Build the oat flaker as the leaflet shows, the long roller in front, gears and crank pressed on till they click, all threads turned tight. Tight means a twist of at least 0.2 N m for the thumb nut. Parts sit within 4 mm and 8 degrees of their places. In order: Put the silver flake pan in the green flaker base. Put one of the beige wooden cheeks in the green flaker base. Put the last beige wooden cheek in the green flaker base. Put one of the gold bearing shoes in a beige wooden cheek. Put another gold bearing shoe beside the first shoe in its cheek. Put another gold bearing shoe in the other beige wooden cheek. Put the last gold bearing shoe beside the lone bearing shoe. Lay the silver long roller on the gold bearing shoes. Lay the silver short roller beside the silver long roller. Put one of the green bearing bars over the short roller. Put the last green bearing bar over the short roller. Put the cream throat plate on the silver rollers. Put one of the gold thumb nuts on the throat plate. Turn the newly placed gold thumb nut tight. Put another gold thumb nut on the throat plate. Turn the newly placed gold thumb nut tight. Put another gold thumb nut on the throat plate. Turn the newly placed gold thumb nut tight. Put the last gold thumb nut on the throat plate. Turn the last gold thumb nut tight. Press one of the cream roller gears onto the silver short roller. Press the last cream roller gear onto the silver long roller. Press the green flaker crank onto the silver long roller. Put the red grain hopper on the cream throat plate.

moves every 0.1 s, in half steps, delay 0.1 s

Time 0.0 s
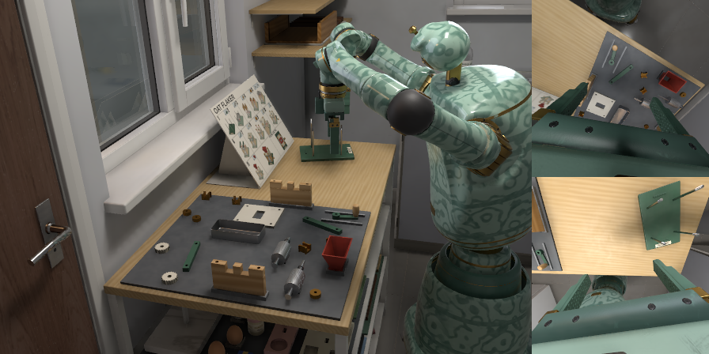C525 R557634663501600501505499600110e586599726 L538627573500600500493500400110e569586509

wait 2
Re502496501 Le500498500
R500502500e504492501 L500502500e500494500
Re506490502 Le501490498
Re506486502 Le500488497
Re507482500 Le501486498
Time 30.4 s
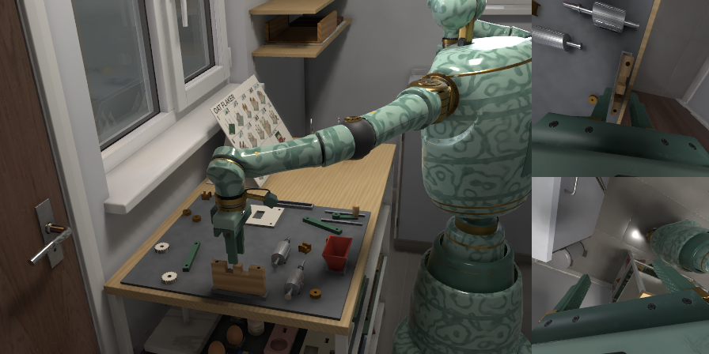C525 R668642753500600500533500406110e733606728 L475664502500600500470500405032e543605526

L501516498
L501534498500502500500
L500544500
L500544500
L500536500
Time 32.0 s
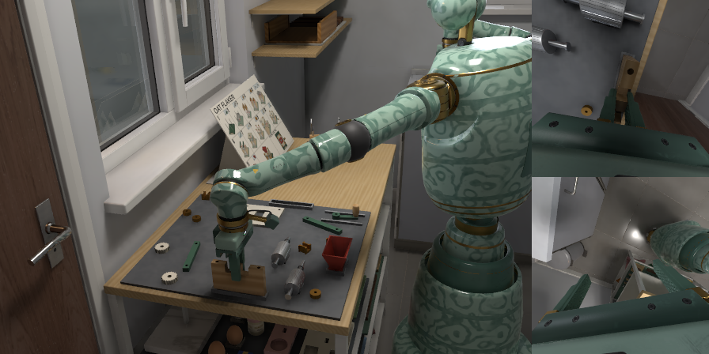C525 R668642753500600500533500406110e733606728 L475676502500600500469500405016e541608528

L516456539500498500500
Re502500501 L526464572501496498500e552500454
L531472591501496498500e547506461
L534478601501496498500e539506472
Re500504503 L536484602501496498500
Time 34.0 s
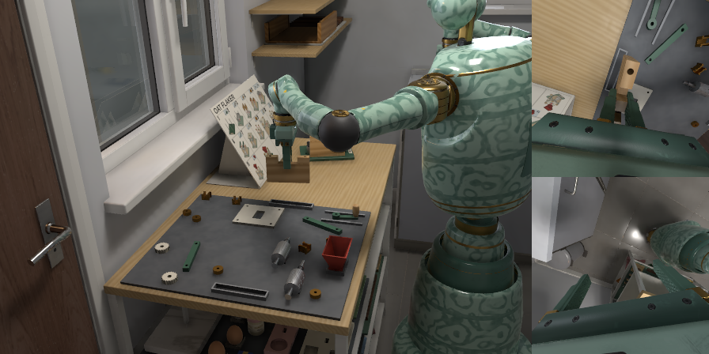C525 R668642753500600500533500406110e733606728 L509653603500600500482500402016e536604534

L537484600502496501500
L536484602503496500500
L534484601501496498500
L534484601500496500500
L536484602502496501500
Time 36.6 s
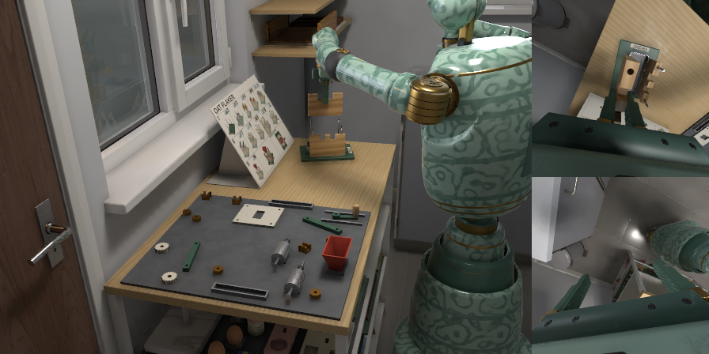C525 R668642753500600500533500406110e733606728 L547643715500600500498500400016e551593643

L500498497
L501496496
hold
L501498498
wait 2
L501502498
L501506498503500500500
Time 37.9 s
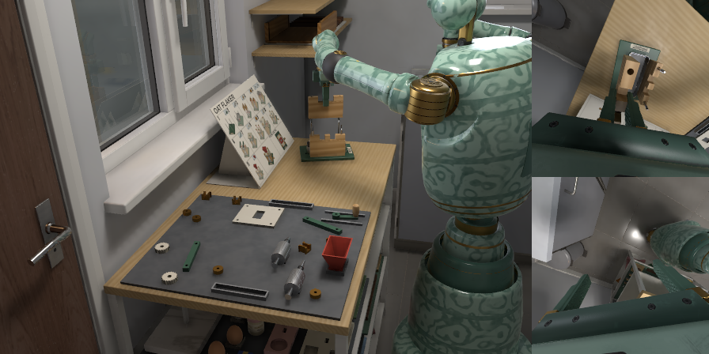C525 R668642753500600500533500406110e733606728 L547646714500600501498501400016e549594641

L500498500
L500498500
hold
hold
hold
hold
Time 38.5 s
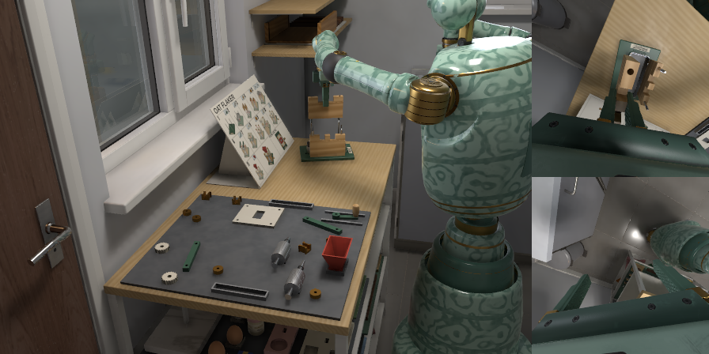C525 R668642753500600500533500406110e733606728 L547646714500600501498501400016e549594641

hold
L498496499
hold
L501502498
L501508498
L501508498
L501504498
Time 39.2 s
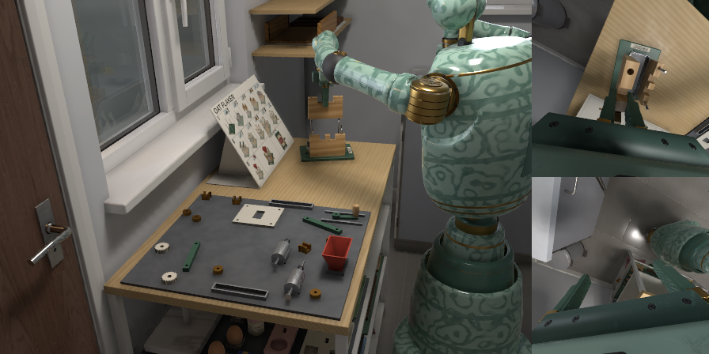C525 R668642753500600500533500406110e733606728 L547646714500600501498501400016e549595641

hold
hold
hold
L500516500
L500538500
L500552500
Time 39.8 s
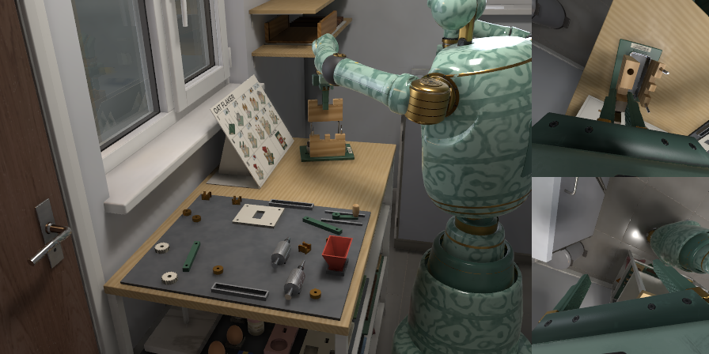C525 R668642753500600500533500406110e733606728 L547650714500600501498501400016e548596641

L501562498
L501564498
L500564500
L500556500
L501544498
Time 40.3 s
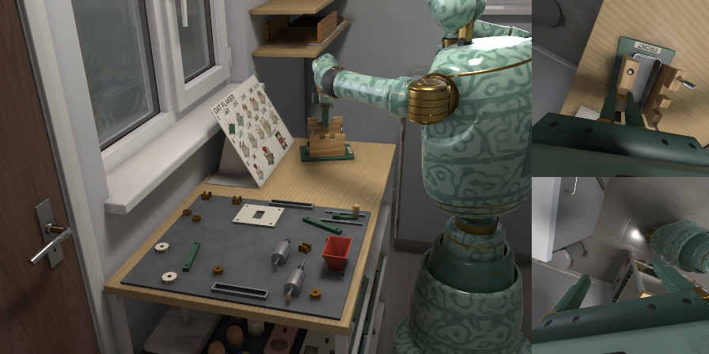C525 R668642753500600500533500406110e733606728 L547668714500600500498500400016e548606642

L501530498
L501520498502500501516
L501510498
hold
L500498500
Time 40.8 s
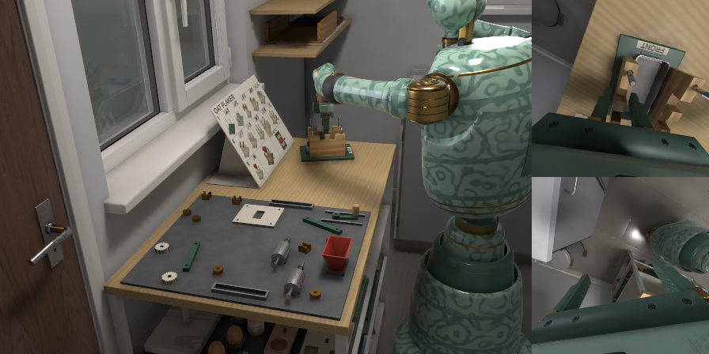C525 R668642753500600500533500406110e733606728 L547674714499600501499501400032e549611642

L500494500
L500474500
L500448497
L496428492499502502500
L490420483500504503500
L474430461501502506500
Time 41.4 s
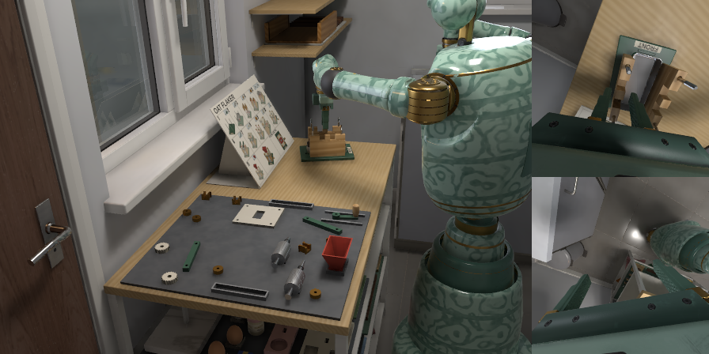C525 R668642753500600500533500406110e733606728 L546664714499600501498501400032e547605641

L460450437501502506500
L450472420501504506500
L446488412500506507500
L446498409500504507500
L444502408500504507500
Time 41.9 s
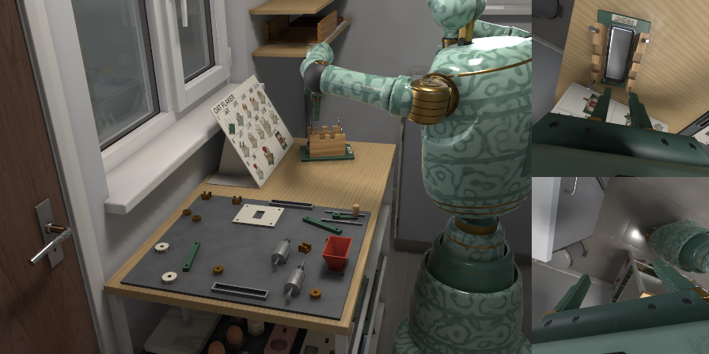C525 R668642753500600500533500406110e733606728 L535652696492600503494503400032e532597623

L443506407500504507500
L444506408500504507500
L443506409500504507500
L443506409500504507500
L442506411498504509500
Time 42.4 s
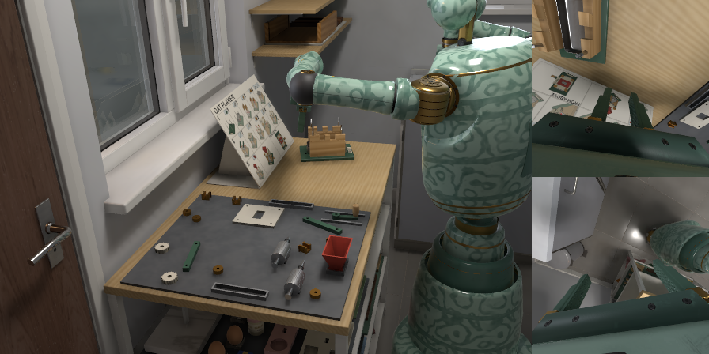C525 R668642753500600500533500406110e733606728 L520653672485599505490503401032e522597597

L438506413500504510500
L435506413501504508500
L434506418500504507500
L430506420500504507500
L425504426500504507500
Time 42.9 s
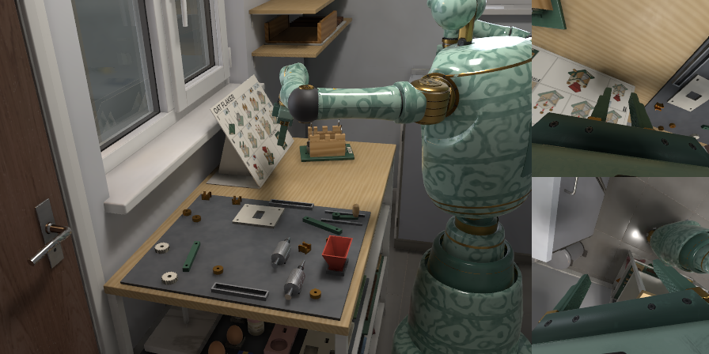C525 R668642753500600500533500406110e733606728 L503655648477597507485503401032e521601572

L420504430500504510500
L415504436500504510500
L408504446500504510500
L404506458500504510500
L401508468501504508500
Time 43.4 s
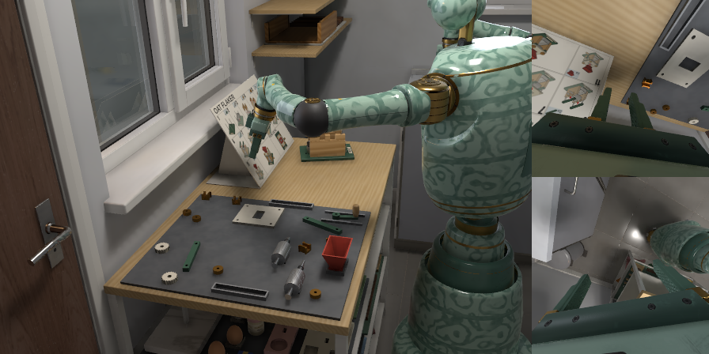C525 R668642753500600500533500406110e733606728 L477656629469595508481502402032e524605558

L401514475501504508500e493506522
L406530482500504510500
L415546486500504510500
L434566491500504510500
L454576495502502511500
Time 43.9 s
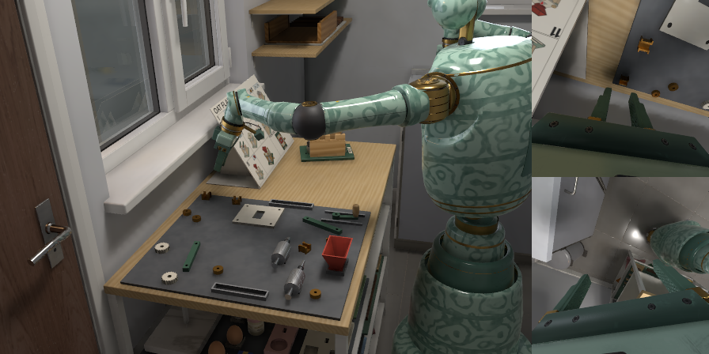C525 R668642753500600500533500406110e734606728 L454663623464593509477501403032e522608564

L476570499501502508500
L492556501
L500530503
L502510501
hold
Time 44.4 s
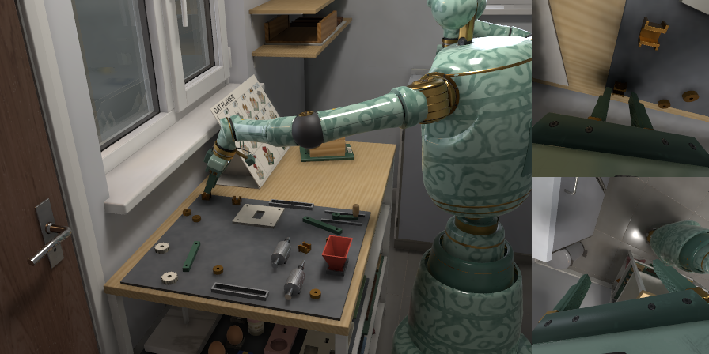C525 R668642753500600500533500406110e734606728 L447679622459591510475500403032e522616569

hold
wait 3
L502498501
hold
hold
L500500500
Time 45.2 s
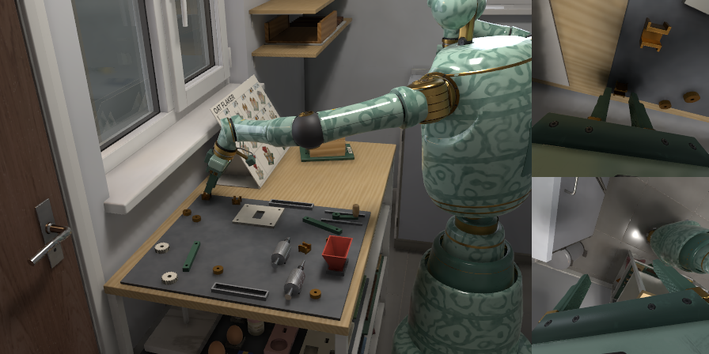C525 R668642753500600500533500406110e733606728 L447679622459591510476500403032e522616569

hold
L496508502
L488520503
L483528502
L486526502
L492518501502500501468
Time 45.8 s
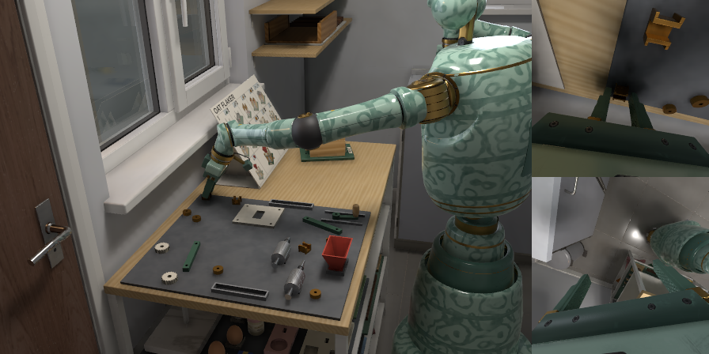C525 R668642753500600500533500406110e734606728 L444684623460591510476500403032e522618573

hold
hold
hold
L504490498
L511470498497504500500
L534454495492518497500
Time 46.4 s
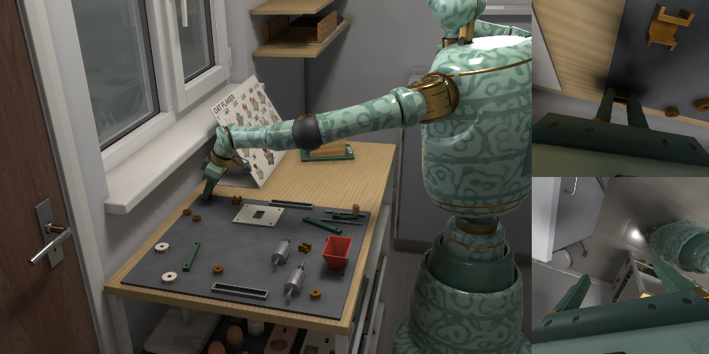C525 R668642753500600500533500406110e734606728 L444685623459591511476500403023e522619574

L565456487484538491500e503466442
L592466481478552489500
L604476481476558485500
L606478485478560483500
L608478493479562484500
